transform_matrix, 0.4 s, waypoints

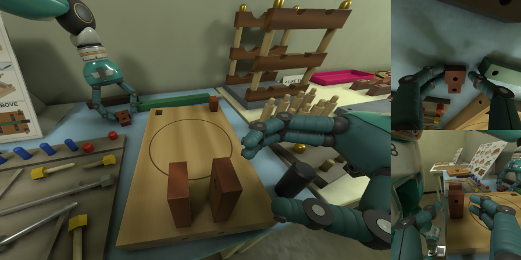R 270 -77 124, -9 97 -22, 99 10 3, 51, tips 0 -35 145, 12 33 146, -12 33 146. L 549 234 21, -14 -15 -98, 52 -85 6, 45, tips 0 32 146, 12 -29 146, -12 -30 147. Base. Head 0 40. Camera 193 0 244, 77 0 -64, 0 -100 0
right matrix: -0.051 0.995 -0.091 0.270 0.215 0.100 0.972 -0.077 0.975 0.030 -0.219 0.124; gripper: 0.051; thumb: 0.000 -0.035 0.145; index: 0.012 0.033 0.146; middle: -0.012 0.033 0.146
left matrix: 0.842 0.522 -0.136 0.549 0.503 -0.851 -0.152 0.234 -0.195 0.060 -0.979 0.021; gripper: 0.045; thumb: 0.000 0.032 0.146; index: 0.012 -0.029 0.146; middle: -0.012 -0.030 0.147
base: 0.000 0.000 0.000
head: 0.001 0.697

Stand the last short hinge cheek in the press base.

right matrix: -0.050 0.995 -0.091 0.270 0.215 0.100 0.971 -0.076 0.975 0.029 -0.219 0.124; gripper: 0.052; index: 0.012 0.034 0.146; middle: -0.012 0.034 0.146
left matrix: 0.847 0.513 -0.137 0.550 0.495 -0.856 -0.145 0.234 -0.192 0.056 -0.980 0.019; gripper: 0.031; thumb: 0.000 0.023 0.146; index: 0.012 -0.023 0.146; middle: -0.012 -0.022 0.147
head: 0.002 0.697
